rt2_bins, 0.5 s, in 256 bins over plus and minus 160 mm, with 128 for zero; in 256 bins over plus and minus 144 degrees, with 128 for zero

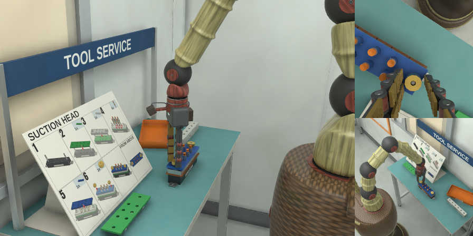R 512 19 85, -1 0 -100, -64 76 1, 35. Base. Camera 45 985 605, 41 -85 -34, -90 -44 3

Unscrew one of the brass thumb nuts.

0 128 128 128 128 128 128 214 128 128 128
